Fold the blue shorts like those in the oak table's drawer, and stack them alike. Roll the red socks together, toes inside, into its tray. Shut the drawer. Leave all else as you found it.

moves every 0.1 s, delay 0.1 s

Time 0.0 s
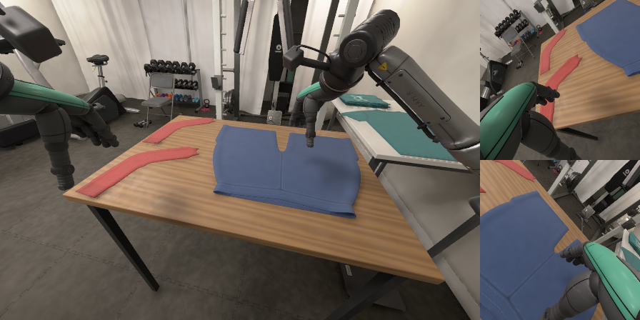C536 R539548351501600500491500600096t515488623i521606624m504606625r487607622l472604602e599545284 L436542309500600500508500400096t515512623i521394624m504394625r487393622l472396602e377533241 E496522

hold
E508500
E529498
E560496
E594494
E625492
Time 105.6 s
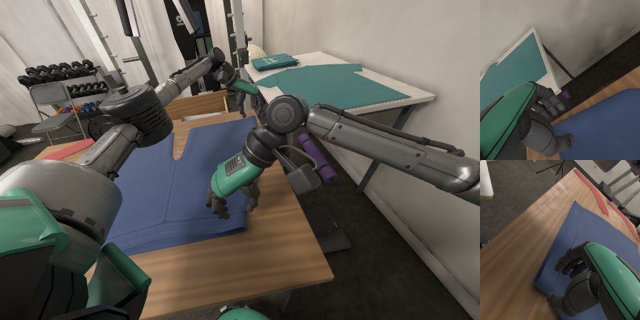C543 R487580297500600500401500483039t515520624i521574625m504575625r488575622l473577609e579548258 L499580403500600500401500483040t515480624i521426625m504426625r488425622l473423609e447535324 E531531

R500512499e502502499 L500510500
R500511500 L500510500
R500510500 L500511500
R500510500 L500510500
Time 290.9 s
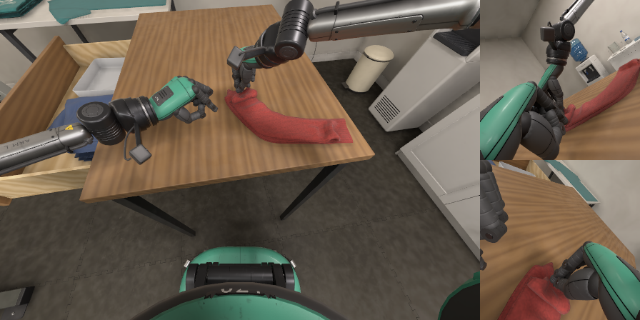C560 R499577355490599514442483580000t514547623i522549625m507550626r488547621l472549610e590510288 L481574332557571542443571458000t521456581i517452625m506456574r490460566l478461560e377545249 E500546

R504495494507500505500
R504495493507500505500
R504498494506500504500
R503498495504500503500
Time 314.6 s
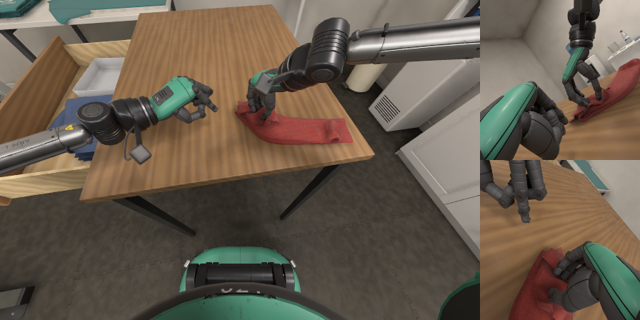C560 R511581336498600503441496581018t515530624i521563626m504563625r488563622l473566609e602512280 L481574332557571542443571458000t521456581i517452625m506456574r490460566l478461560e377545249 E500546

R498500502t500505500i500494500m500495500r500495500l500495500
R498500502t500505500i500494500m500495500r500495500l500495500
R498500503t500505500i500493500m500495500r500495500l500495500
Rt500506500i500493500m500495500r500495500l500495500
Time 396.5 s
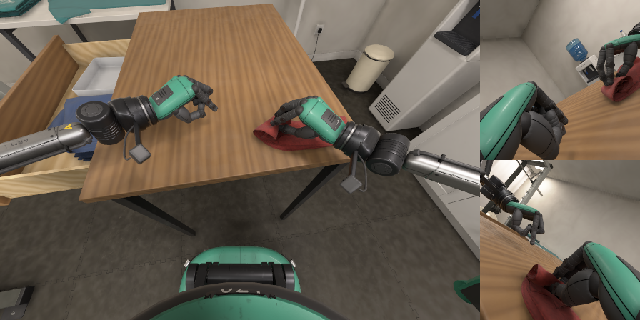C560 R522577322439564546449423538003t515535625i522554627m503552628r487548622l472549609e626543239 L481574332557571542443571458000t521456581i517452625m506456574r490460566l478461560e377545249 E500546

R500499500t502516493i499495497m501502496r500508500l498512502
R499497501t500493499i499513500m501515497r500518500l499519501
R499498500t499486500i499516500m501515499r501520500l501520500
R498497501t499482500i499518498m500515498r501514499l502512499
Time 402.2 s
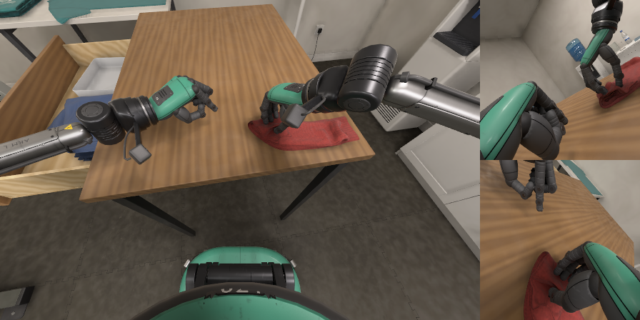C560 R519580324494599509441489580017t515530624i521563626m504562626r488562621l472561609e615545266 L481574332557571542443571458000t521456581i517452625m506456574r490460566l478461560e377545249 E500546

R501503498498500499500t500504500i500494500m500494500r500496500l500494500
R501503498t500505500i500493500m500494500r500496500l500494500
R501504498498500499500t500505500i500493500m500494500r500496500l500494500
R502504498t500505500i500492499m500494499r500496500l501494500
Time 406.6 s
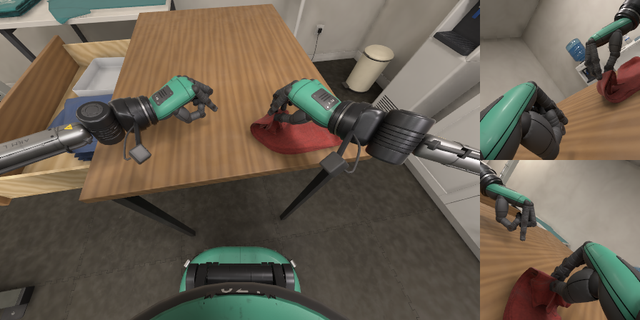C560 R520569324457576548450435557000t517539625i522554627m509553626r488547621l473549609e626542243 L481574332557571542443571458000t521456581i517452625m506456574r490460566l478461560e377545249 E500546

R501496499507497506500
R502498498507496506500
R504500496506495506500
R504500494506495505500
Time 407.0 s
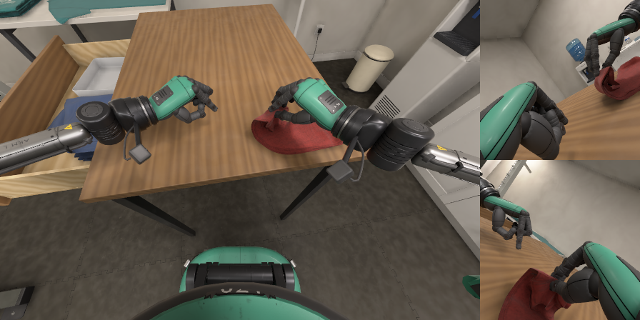C560 R520568323448568552453426549000t517539625i522554627m509553626r488547621l473549609e626544239 L481574332557571542443571458000t521456581i517452625m506456574r490460566l478461560e377545249 E500546

R505501494504496503500
R504501496502498502500
hold
hold
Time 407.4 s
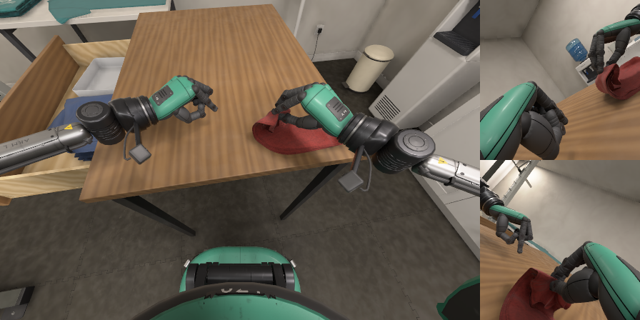C560 R522568322445564553454423544000t517539625i522554627m509553626r488547621l473549609e626547234 L481574332557571542443571458000t521456581i517452625m506456574r490460566l478461560e377545249 E500546

hold
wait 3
R499500499
hold
R499499500
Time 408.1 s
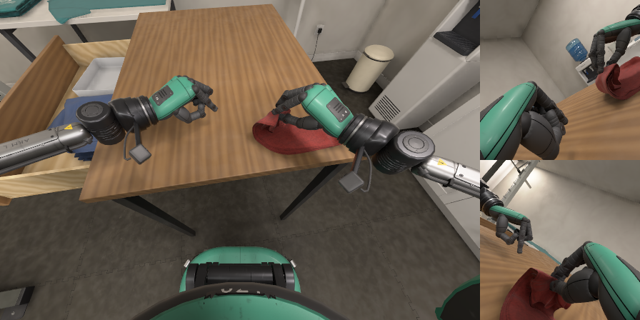C560 R522569322445564553454423545000t517539625i522554627m509553626r488547621l473549609e626547234 L481574332557571542443571458000t521456581i517452625m506456574r490460566l478461560e377545249 E500546

hold
hold
hold
hold
R501501499 L502499498
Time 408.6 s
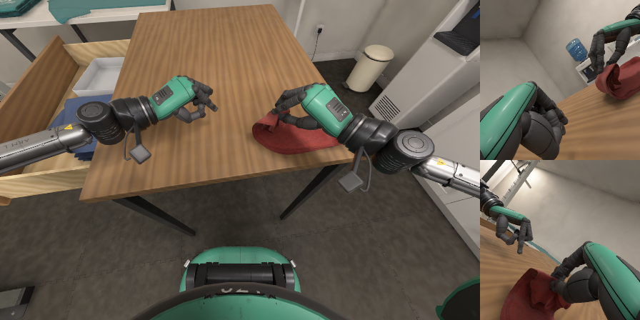C560 R522568322445564553454423545000t517539625i522554627m509553626r488547621l473549609e626547235 L481574332557571542443571458000t521456581i517452625m506456574r490460566l478461560e377545249 E500546

R502501498500499500500 L505499496
R502502496500497500500 L509498493
R503502496501496500500 L512498491
R504503495500496500500 L514498490
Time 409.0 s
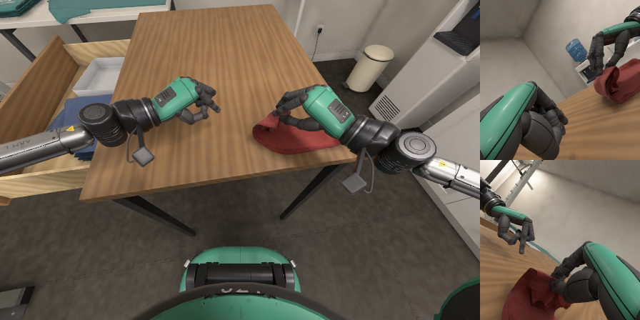C560 R523569321443564552452423543000t517539625i522554627m509553626r488547621l473549609e626548232 L484574330557571542443571458000t521456581i517452625m506456574r490460566l478461560e378544250 E500546

R505504496500496500500 L515498490
R506504496500496500500 L515497490
R506505497500496500500e494519486 L515497489
R506505497500496500500e493519487 L515497489
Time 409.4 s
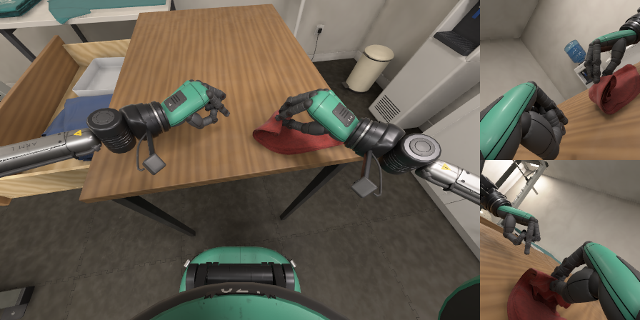C560 R525571319441564548450423540000t517539625i522554627m509553626r488547621l473549609e625553227 L490573326557571542443571458000t521456581i517452625m506456574r490460566l478461560e378542253 E500546

R506506497500496500500e493518488 L515497489
R506506497500496501500e493515490 L515498490
R506506498500496501500e493514492 L515498489
R506506499500495500500e493513494 L515497489
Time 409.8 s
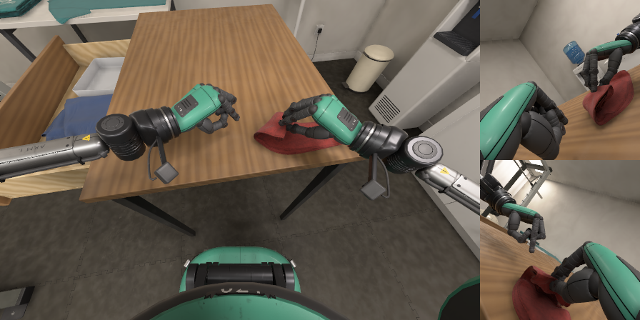C560 R528574318437564545448423537000t517539625i522555627m509553626r488547621l473549609e622560223 L497572321557571542443571458000t521456581i517452625m506456574r490460566l478461560e380542257 E500546

R505507499500496500500e494512495 L515497489
R504507499500496500500 L514497490
R502509499500497500500 L513498491
R501507500 L510498493
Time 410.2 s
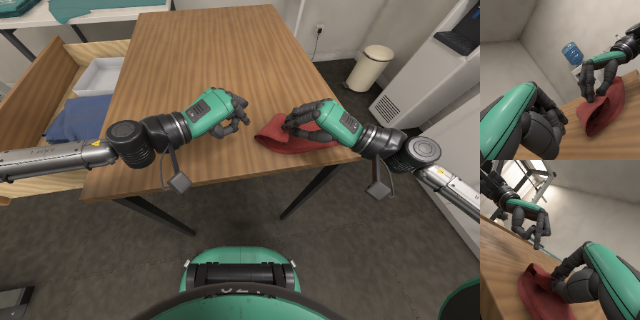C560 R529577317435564541446423534000t517539625i522555627m509553626r488547621l473549609e620564221 L503571317557571542443571458000t521456581i517452625m506456574r490460566l478461560e382543260 E500546

R501505500500498500500 L508498495
R501502500 L504499497
hold
hold
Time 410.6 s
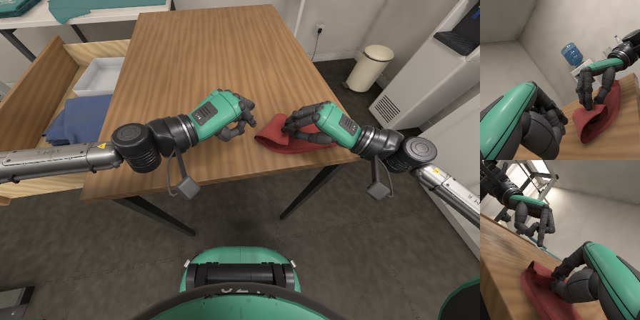C560 R529578317435564540446423534000t517539625i522555627m509553626r488547621l473549609e619566221 L505571316557571542443571458000t521456581i517452625m506456574r490460566l478461560e383543262 E500546

R500500500
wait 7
L507500498
L515500495
L521500493
L523500493
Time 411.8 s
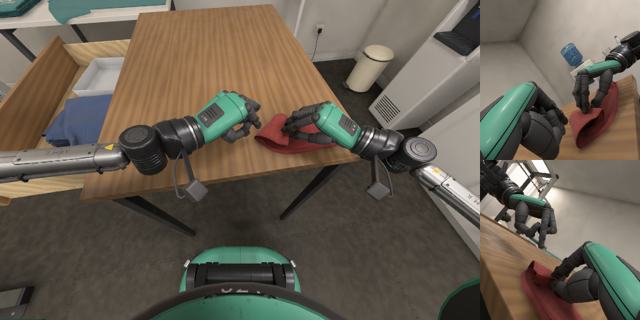C560 R529578317435564540446423534000t517539625i522555627m509553626r488547621l473549609e619566221 L511571314557571542443571458000t521456581i517452625m506456574r490460566l478461560e386545266 E500546

L520501495
L516503496
L512508498e511507509
L510514498e509510506
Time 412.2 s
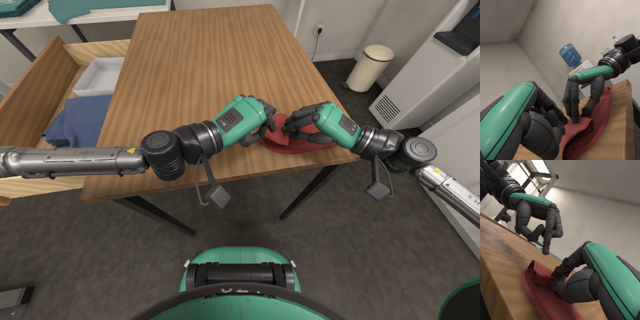C560 R529579317435564540446423534000t517539625i522555627m509553626r488547621l473549609e619566221 L517573313557571542443571458000t521456581i517452625m506456574r490460566l478461560e392548272 E500546

L507518499e507513502
L504518500e504514499
L502511500e502508498
Le500503499
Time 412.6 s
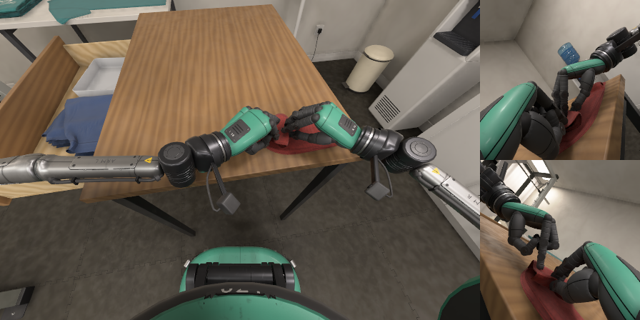C560 R529579318435564540446423534000t517539625i522555627m509553626r488547621l473549609e619566221 L519579313557571542443571458000t521456581i517452625m506456574r490460566l478461560e394553272 E500546

hold
hold
hold
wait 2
Re494509497
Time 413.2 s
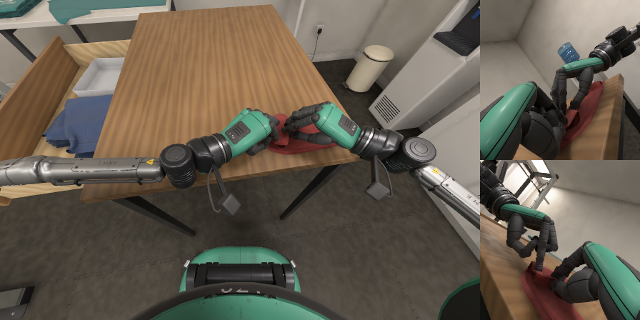C560 R529579318435564540446423534000t517539625i522555627m509553626r488547621l473549609e619566221 L519579313557571542443571458000t521456581i517452625m506456574r490460566l478461560e394553272 E500546

Re488518494
Re482525492
R499499499e479526492
Re476527492
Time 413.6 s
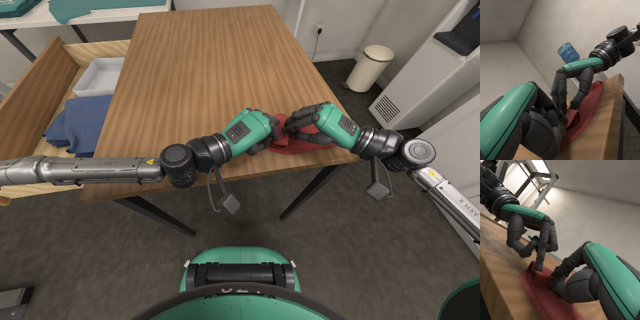C560 R529579318435564541446423534000t517539625i522555627m509553626r488547621l473549609e612575218 L519579313557571542443571458000t521456581i517452625m506456574r490460566l478461560e394553272 E500546

Re474528493
Re470528495
Re467528496
Re464527497
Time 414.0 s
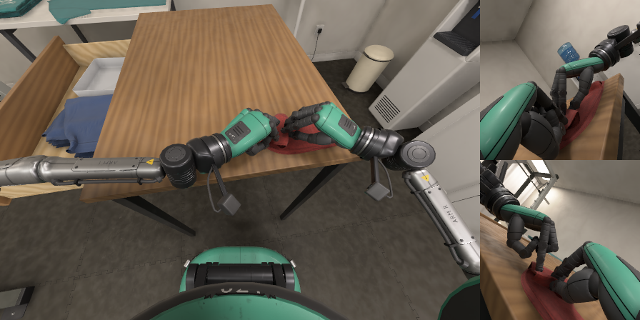C560 R529579318435564541446423534000t517539625i522555627m509553626r488547621l473549609e601586216 L519579313557571542443571458000t521456581i517452625m506456574r490460566l478461560e394553272 E500546

Ri496474488e462525499
R499499500t503537480i496476489m496489494r499503501l499503500e471518501
R499498500t500514493i499495498m495504499r499508500l496512501e486508502
R499497500t498489499i499513499m498516500r499518501l498522501
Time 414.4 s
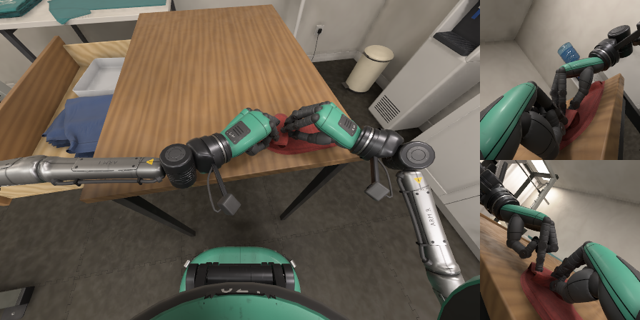C560 R529578318435564541446424535000t517540625i523555627m505554626r487550622l472553610e589593215 L519579313557571542443571458000t521456581i517452625m506456574r490460566l478461560e394553272 E500546

R499497501t498480500i499518499m499519500r500522501l500522500
R498497501t498476501i498521499m499516499r501514500l502514499 L500500500
Rt499486500i499510498m499508499r501510499l502507499
R499497500t500496500i499502499
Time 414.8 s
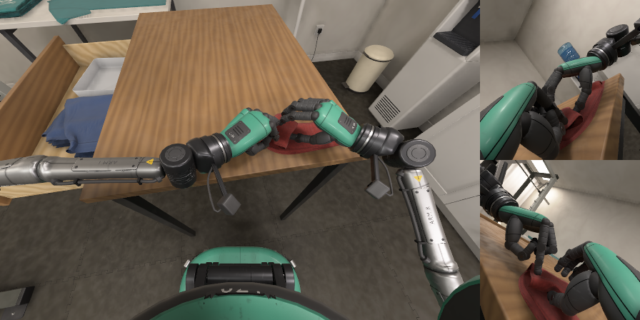C560 R529577318435564541446424534040t515520624i521576626m504573625r488571622l472575610e590593216 L519579313557571542443571458000t521456581i517452625m506456574r490460566l478461560e394553272 E500546

R499497500i500498500
R499497500
R499497501t500501500m500499500
R499497501
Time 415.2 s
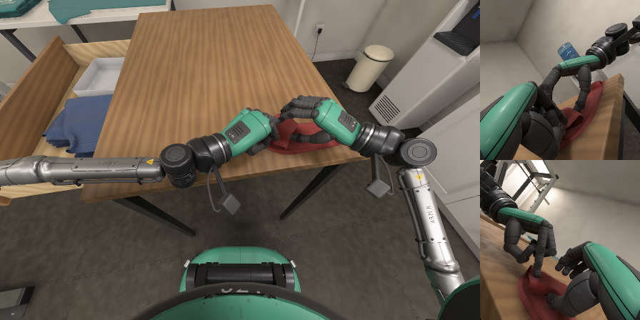C560 R528576318435564541446424534039t515520624i521574626m504574625r488574622l473576610e590593217 L519579313557571542443571458000t521456581i517452625m506456574r490460566l478461560e394553272 E500546

R499497501
R501496499
R505493496
R508491494
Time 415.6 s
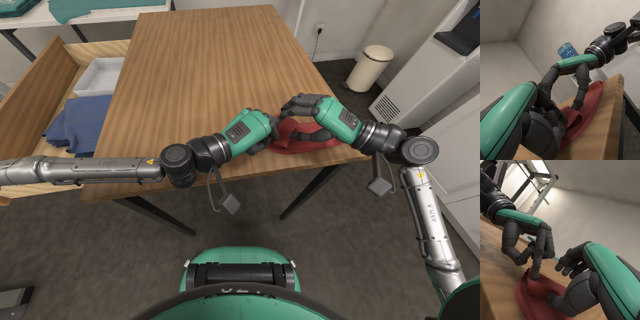C560 R529575318435564541446423534038t515520624i521574626m504573625r488574622l473576610e591593217 L519579313557571542443571458000t521456581i517452625m506456574r490460566l478461560e394553272 E500546

R509490493
R507491495499499498500
R503492498498500496500
R500491501495500492500
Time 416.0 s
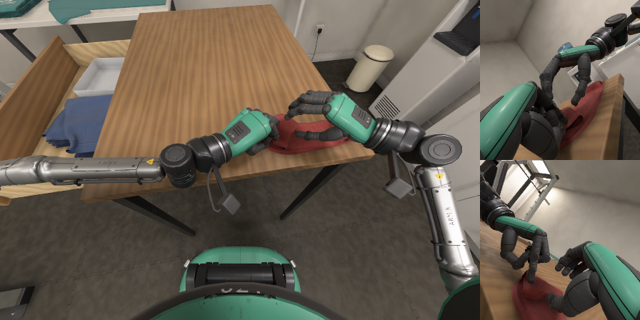C560 R532571316437567540443425535038t515520624i521574626m504573625r488574622l473576610e594591217 L519579313557571542443571458000t521456581i517452625m506456574r490460566l478461560e394553272 E500546

R498490502493501489500
R497490503491501486500
R497493503490501485500
R496495504490502485500
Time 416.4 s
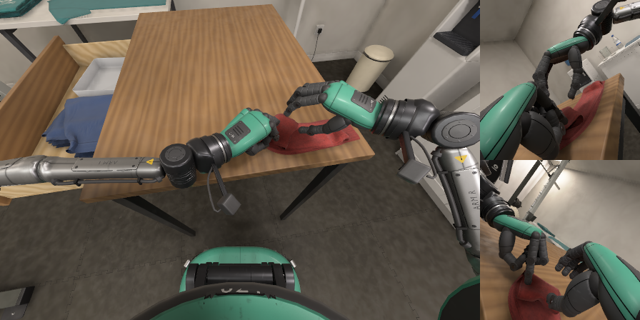C560 R531568317453583530430444545038t515520624i521574626m504573625r488574622l473576610e605583228 L519579313557571542443571458000t521456581i517452625m506456574r490460566l478461560e394553272 E500546

R494497505490502485500
R493498506489502484500
R492499508489502484500e497489546
R491499509490502485500e466515548
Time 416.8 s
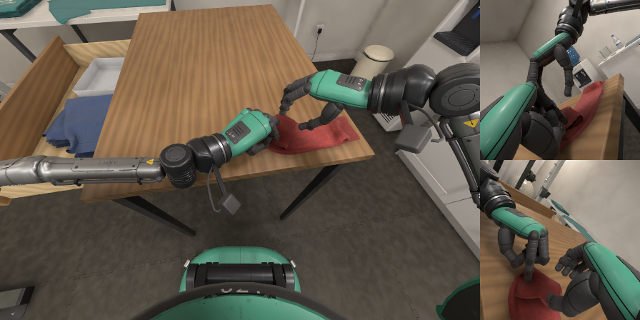C560 R529568319471594519423465553038t515520624i521574626m504573625r488574622l473576610e610575244 L519579313557571542443571458000t521456581i517452625m506456574r490460566l478461560e394553272 E500546

R489499509490502485500e439533550
R487500509490502485500e431528548
R487501509490501484500e439513544
R487502509490501485500e452500538
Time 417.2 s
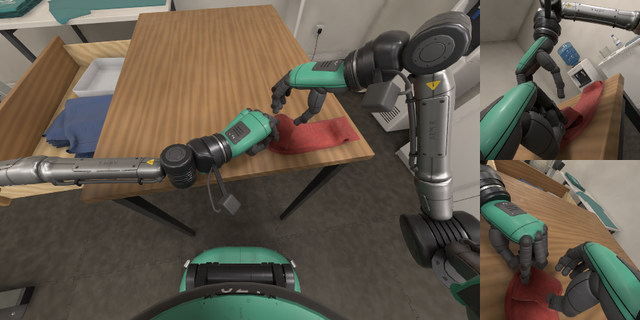C560 R525569323494600504419493558038t515520624i521574626m504573625r488574622l473576610e586584263 L519579313557571542443571458000t521456581i517452625m506456574r490460566l478461560e394553272 E500546

R487504509490500485500e463493532
R488505509491500487500e473491524
R491505507493500490500e481492517
R494504504496500494500e489496510
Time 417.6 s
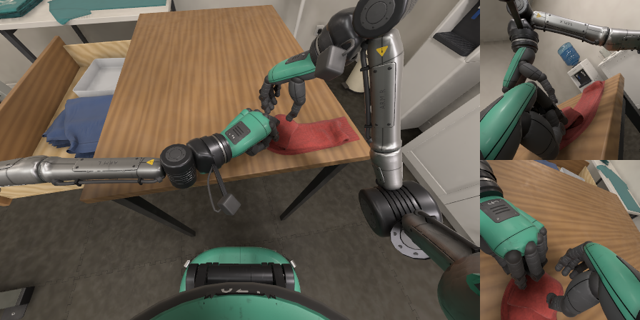C560 R521571325510599492420513558038t515520624i521574626m504573625r488574622l473576610e573581274 L519580313557571542443571458000t521456581i517452625m506456574r490460566l478461560e394553272 E500546

hold
hold
hold
hold
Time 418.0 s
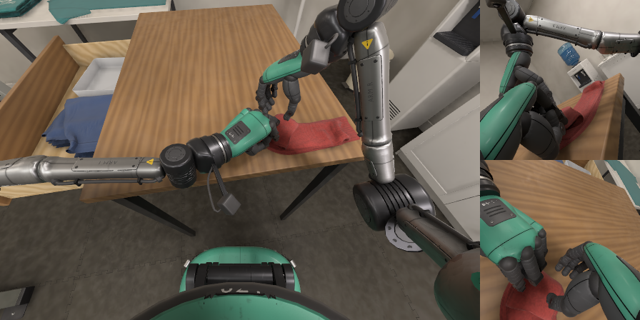C560 R521571326511599492420514558038t515520624i521574626m504573625r488574622l473576610e572581275 L519579313557571542443571458000t521456581i517452625m506456574r490460566l478461560e394553272 E500546

hold
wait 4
R499500499500498499500
R498501499499496499500
R498503499498494498500
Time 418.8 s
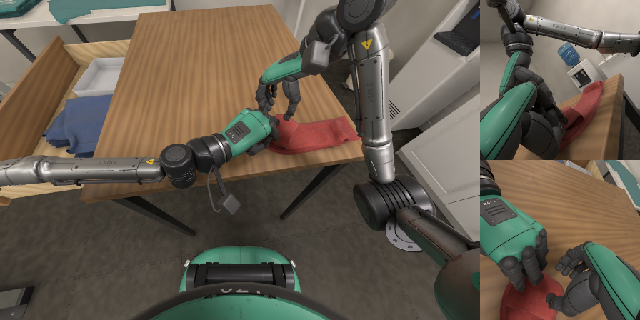C560 R520571325512599492418515556038t515520624i521574626m504573625r488574622l473576610e572581275 L519579313557571542443571458000t521456581i517452625m506456574r490460566l478461560e394553272 E500546

R498504498498492497500
R498506498498491497500
R499509498499492497500e508496501
R500513499499494498500e514496499
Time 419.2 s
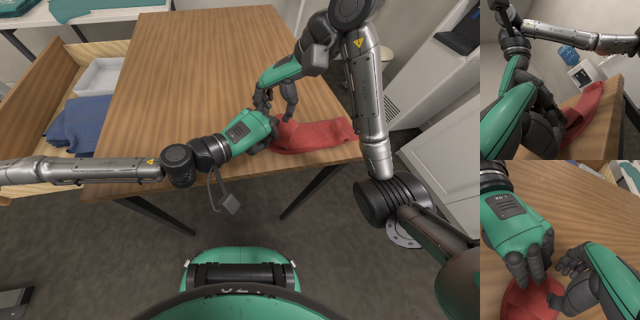C560 R520575325518598491413520545038t515520624i521574626m504573625r488574622l473576610e573579276 L519579313557571542443571458000t521456581i517452625m506456574r490460566l478461560e394553272 E500546

R501515499499497498500e513499496
R501517499
R500516500499499499500
R500511500
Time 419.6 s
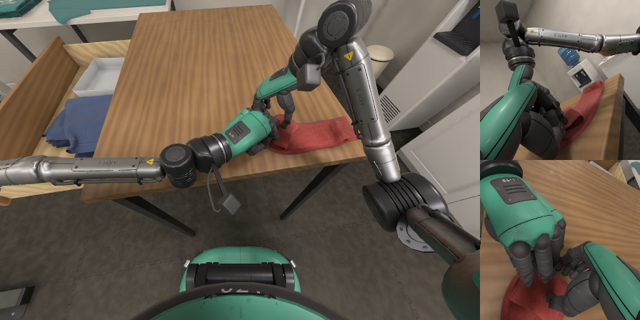C560 R520581325520597490412522542038t515520624i521574626m504573625r488574622l473576610e577580274 L519579313557571542443571458000t521456581i517452625m506456574r490460566l478461560e394553272 E500546

R500504500
hold
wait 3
R507494496499499497500
R514488493498498495500e511489506
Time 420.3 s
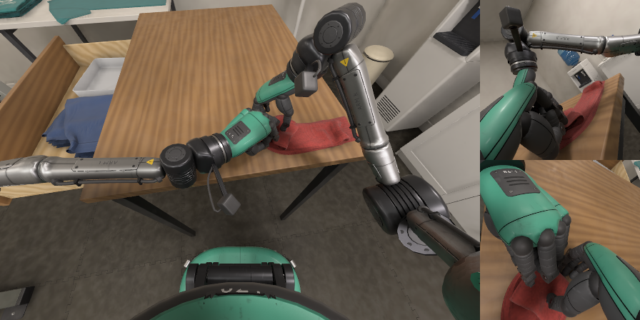C560 R521581324521597490412524542038t515520624i521573626m504573625r488574622l473576610e577580274 L519579313557571542443571458000t521456581i517452625m506456574r490460566l478461560e394553272 E500546

R517485493499497497500e519485505
R515486494500496502500e523487500
R512487495502495507500e525491494
R509489496504495511500e526494489
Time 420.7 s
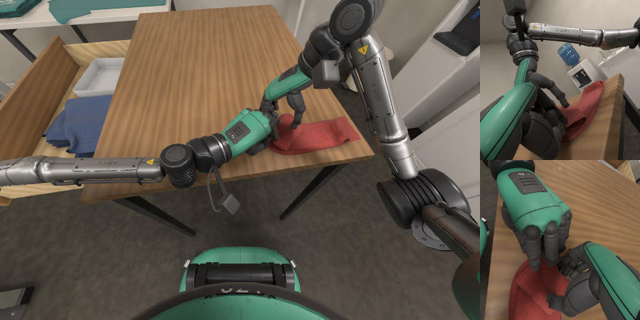C560 R526576322522597491411524538038t515520624i521574626m504573625r488574622l473576610e586575274 L519579313557571542443571458000t521456581i517452625m506456574r490460566l478461560e394553272 E500546

R507491497505496513500e526497485
R506493497504496513500e519502484
R504495498504496511500
R503497499503497508500
